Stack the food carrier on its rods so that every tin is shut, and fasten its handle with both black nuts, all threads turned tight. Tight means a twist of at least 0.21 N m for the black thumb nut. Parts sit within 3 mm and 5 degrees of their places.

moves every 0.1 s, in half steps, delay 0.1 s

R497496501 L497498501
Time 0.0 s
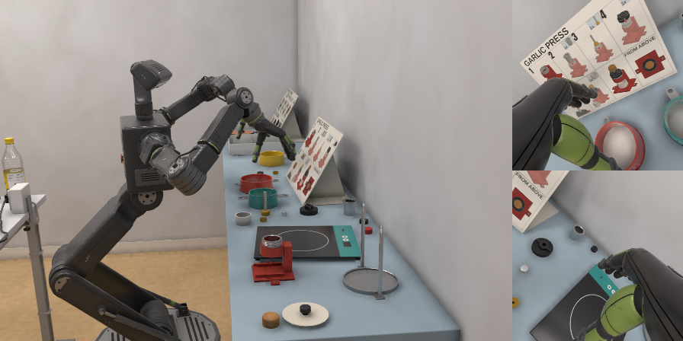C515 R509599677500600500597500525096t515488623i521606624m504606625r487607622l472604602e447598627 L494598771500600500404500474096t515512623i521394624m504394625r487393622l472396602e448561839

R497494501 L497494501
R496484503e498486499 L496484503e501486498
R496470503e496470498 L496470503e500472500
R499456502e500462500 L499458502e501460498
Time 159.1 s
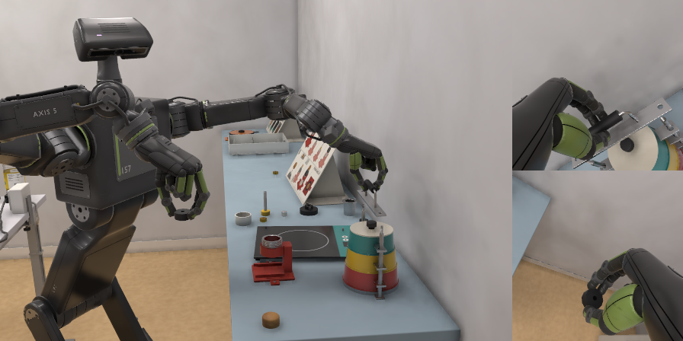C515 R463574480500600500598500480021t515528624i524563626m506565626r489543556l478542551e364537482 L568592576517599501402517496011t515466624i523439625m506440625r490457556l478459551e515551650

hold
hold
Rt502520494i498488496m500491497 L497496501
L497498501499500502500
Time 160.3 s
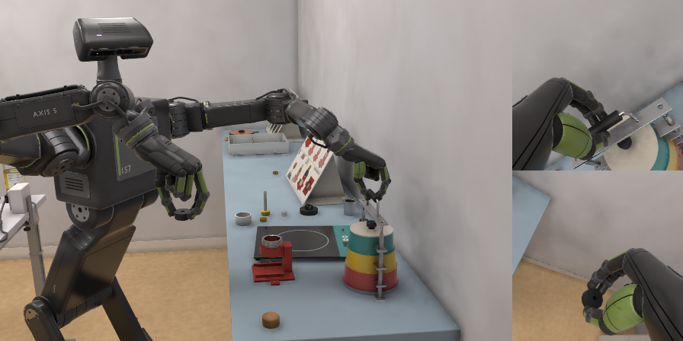C515 R463574480500600500598500480021t515528624i524563626m506565626r489543556l478542551e364537482 L569598577512599499401512496011t515466624i523439625m506440625r490457556l478459551e515554651

L499498502500500504500
L501500503499500506500
L499502502
L498504504
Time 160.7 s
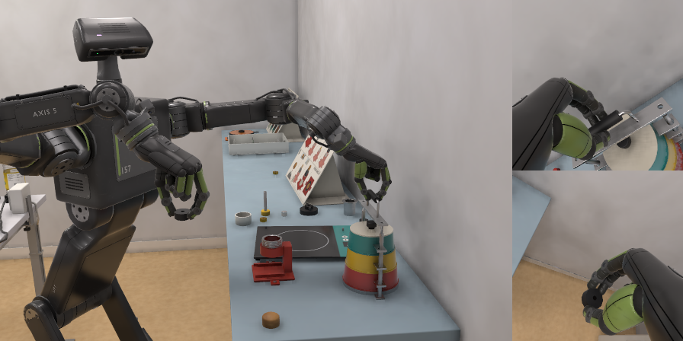C515 R463574480500600500598500480021t515528624i524563626m506565626r489543556l478542551e364537482 L569599577509600499401509495011t515466624i523439625m506440625r490457556l478459551e516555651

L498506504
L496506503
hold
hold
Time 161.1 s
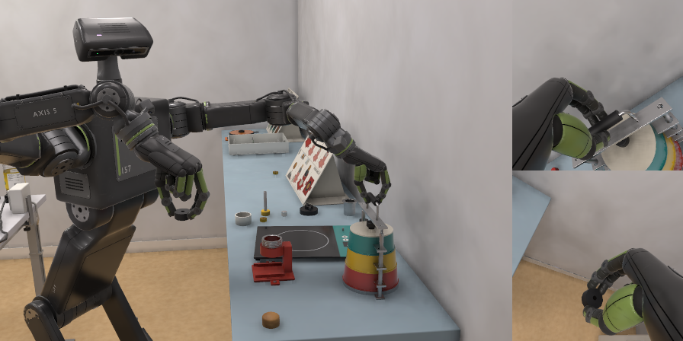C515 R463574480500600500598500480021t515528624i524563626m506565626r489543556l478542551e364537482 L569601577509600499401509496011t515466624i523439625m506440625r490457556l478459551e516555651

L499496502
hold
hold
L498502504499500502500
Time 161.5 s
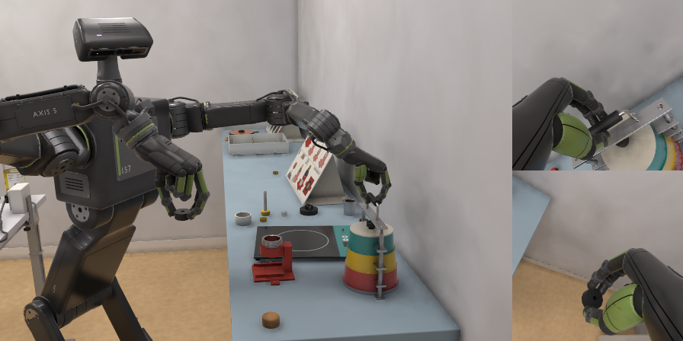C515 R463574480500600500598500480021t515528624i524563626m506565626r489543556l478542551e364537482 L569601577509600499401509496011t515466624i523439625m506440625r490457556l478459551e516555651

L498510504
L500512504
L501512503501500503500t500491498i500504499m499506498
L499508502t500497499i500501499m500502499
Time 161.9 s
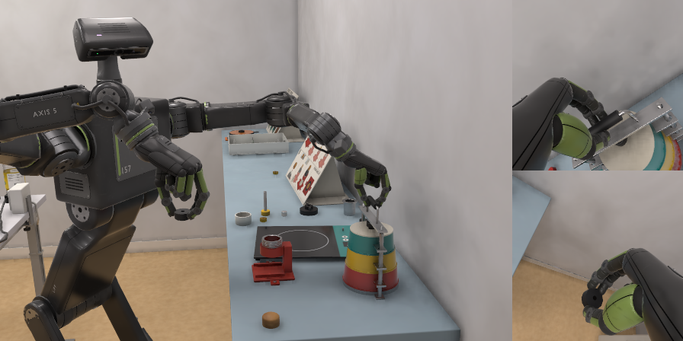C515 R463574480500600500598500480021t515528624i524563626m506565626r489543556l478542551e364537482 L569604577508600499400508496011t515466624i523439625m506440625r490457556l478459551e516557651

Lt500501500i500499500m500499500
Rt503519494m500491496 Lt500503500i500497500m500496500
L498498504t500504500i500495500m500495500
Lt500512500i500489500m500489500r500501502l500501501
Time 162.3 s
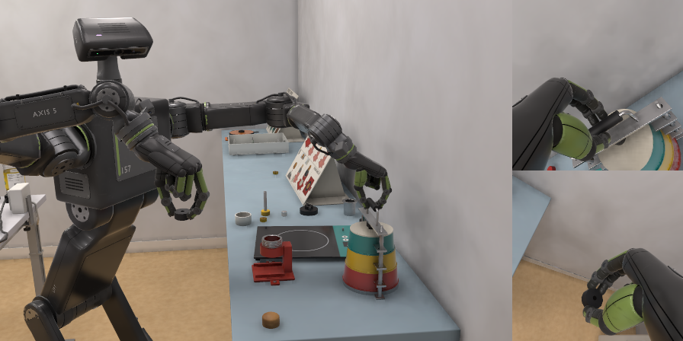C515 R463574480500600500598500480021t516528624i524563626m506564626r489543556l478542551e364537482 L569604577507600499400507496016t515469624i524437625m506437625r490457556l478459551e516557651

Lt500509500i500492500r500502506l501502505
Rt502521494 Li500495500r500500505l500501504
Lr500501503l500501503
Lr500500502l500500502
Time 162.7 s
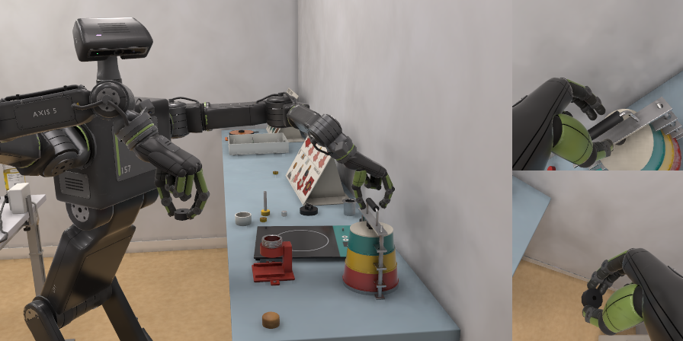C515 R463574480500600500598500480021t516527624i524563626m506564626r489543556l478542551e364537482 L569604577507600499400507496035t515478624i524428625m506428626r490459561l478460555e516557651

L496500503r500500502
Lr500500502l501500502
Lr500500502
Lr500500502l500500502
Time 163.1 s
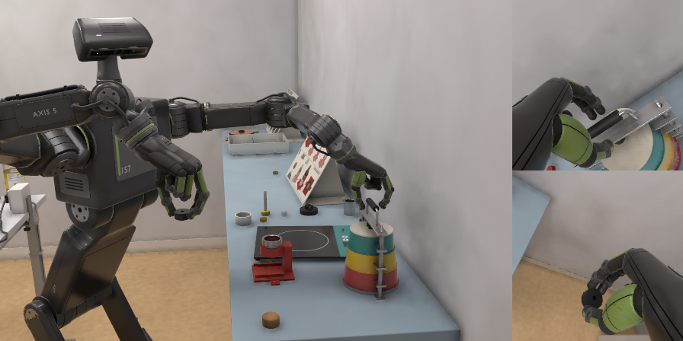C515 R463574480500600500598500480021t516527624i524563626m506564626r489543556l478542551e364537482 L569604577507600499400507496035t515478624i524428625m506427626r490459564l479461558e516557651

Lr500500502
L499482502t500501500i500499500m500499500l500500501
L496454503r500501501
L483430507498496499500
L459416515498490499500
